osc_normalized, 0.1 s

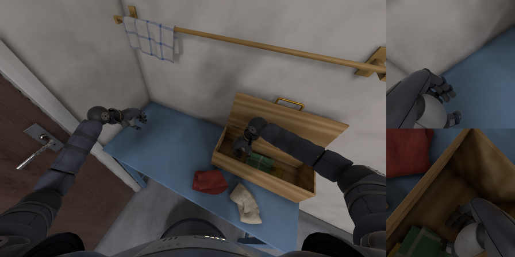R 470 -256 51, -23 -45 -86, 39 77 -51, 23, tips 15 28 124, 21 66 125, 4 66 126, -13 65 122, -28 68 109. L 599 264 143, 8 -14 -99, -88 45 -14, 25, tips 15 -27 124, 21 -67 125, 4 -66 125, -13 -67 121, -27 -69 109. Base. Head 0 52. Camera 125 0 721, 61 0 -79, 0 -100 0

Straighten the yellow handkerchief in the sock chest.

[0.000, 0.010, 0.053, 0.042, -0.024, -0.011, 0.53, 0.000, 0.000, 0.000, 0.000, 0.000, 0.000, 0.000, 0.000, 0.000, 0.000, 0.000, 0.000, 0.000, 0.000, 0.000, 0.000, 0.000, 0.000, 0.000, 0.000, 0.000, 0.49, 0.000, 0.000, 0.000, 0.000, 0.000, 0.000, 0.000, 0.000, 0.000, 0.000, 0.000, 0.000, 0.000, 0.000, 0.000, 0.000, 0.000, 0.000, 0.000, 0.000]
